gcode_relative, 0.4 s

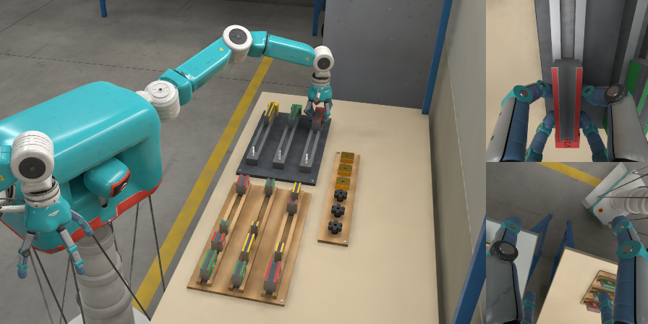R 375 -294 1145, 0 0 -100, 0 100 0, 126, tips 0 -73 123, 72 0 123, 0 72 123, -72 0 123. L 268 782 924, 1 0 -100, -33 -94 0, 37, tips 0 25 122, 25 0 122, 0 -25 123, -25 0 122. Base. Camera 1140 -657 1871, -53 63 -56, 77 64 0

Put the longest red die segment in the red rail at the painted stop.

T2 G91 G1 X-0.1 Y0.0 Z3.3 A0.0 B0.0 C0.0 S45.2
T2 M100 (thumb) 0.0 12.1 3.3
T2 M100 (index) 15.4 0.0 5.2
T2 M100 (middle) 1.0 -15.7 5.2
T2 M100 (ring) -15.5 0.0 5.1
